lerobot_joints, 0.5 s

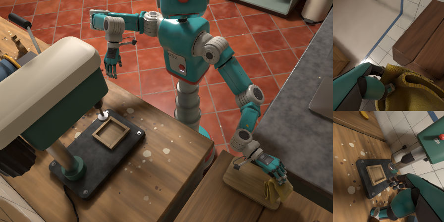R joints 105 58 -67 128 -94 87 -131, 310 -111 216, 0 0 -100, 93 37 0, 51, tips 9 1 82, 14 62 83, 3 61 82, -8 62 81, -18 61 71. L joints 15 57 7 82 -27 -68 76, 323 550 123, 16 75 -65, -14 -63 -76, 4, tips 7 -27 81, 15 -41 83, 3 -42 84, -9 -37 82, -18 -36 72. Torso joints 367. Camera 711 479 900, -43 -39 -82, -60 80 -7
{"right_j1.pos": 105.3, "right_j2.pos": 58.1, "right_j3.pos": -66.9, "right_j4.pos": 128.0, "right_j5.pos": -93.7, "right_j6.pos": 87.4, "right_j7.pos": -130.9, "right_grip.pos": 80, "right_thumb_x.pos": 9.5, "right_thumb_y.pos": 0.7, "right_thumb_z.pos": 82.0, "right_index_x.pos": 14.0, "right_index_y.pos": 61.5, "right_index_z.pos": 82.8, "right_middle_x.pos": 2.8, "right_middle_y.pos": 61.2, "right_middle_z.pos": 82.5, "right_ring_x.pos": -8.3, "right_ring_y.pos": 62.0, "right_ring_z.pos": 80.6, "right_little_x.pos": -17.9, "right_little_y.pos": 60.6, "right_little_z.pos": 71.4, "left_j1.pos": 14.7, "left_j2.pos": 56.9, "left_j3.pos": 7.3, "left_j4.pos": 81.6, "left_j5.pos": -27.4, "left_j6.pos": -67.7, "left_j7.pos": 76.4, "left_grip.pos": 7, "left_thumb_x.pos": 6.7, "left_thumb_y.pos": -27.1, "left_thumb_z.pos": 80.6, "left_index_x.pos": 14.6, "left_index_y.pos": -40.6, "left_index_z.pos": 82.9, "left_middle_x.pos": 2.8, "left_middle_y.pos": -42.4, "left_middle_z.pos": 83.7, "left_ring_x.pos": -8.9, "left_ring_y.pos": -37.1, "left_ring_z.pos": 81.6, "left_little_x.pos": -17.9, "left_little_y.pos": -35.6, "left_little_z.pos": 72.0, "t1.pos": 366.7}

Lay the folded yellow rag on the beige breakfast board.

{"right_j1.pos": 105.3, "right_j2.pos": 58.1, "right_j3.pos": -66.9, "right_j4.pos": 128.0, "right_j5.pos": -93.7, "right_j6.pos": 87.4, "right_j7.pos": -130.9, "right_grip.pos": 80, "right_thumb_x.pos": 9.5, "right_thumb_y.pos": 0.6, "right_thumb_z.pos": 82.0, "right_index_x.pos": 13.9, "right_index_y.pos": 61.7, "right_index_z.pos": 82.8, "right_middle_x.pos": 2.9, "right_middle_y.pos": 61.3, "right_middle_z.pos": 82.5, "right_ring_x.pos": -8.3, "right_ring_y.pos": 62.2, "right_ring_z.pos": 80.6, "right_little_x.pos": -18.4, "right_little_y.pos": 62.4, "right_little_z.pos": 70.7, "left_j1.pos": 9.5, "left_j2.pos": 52.6, "left_j3.pos": 7.3, "left_j4.pos": 88.0, "left_j5.pos": -31.8, "left_j6.pos": -72.9, "left_j7.pos": 79.2, "left_grip.pos": 0, "left_thumb_x.pos": 11.7, "left_thumb_y.pos": -44.2, "left_thumb_z.pos": 72.6, "left_index_x.pos": 13.3, "left_index_y.pos": -28.1, "left_index_z.pos": 77.7, "left_middle_x.pos": 2.6, "left_middle_y.pos": -33.9, "left_middle_z.pos": 79.6, "left_ring_x.pos": -7.8, "left_ring_y.pos": -33.8, "left_ring_z.pos": 80.7, "left_little_x.pos": -17.7, "left_little_y.pos": -36.3, "left_little_z.pos": 72.0, "t1.pos": 366.6}
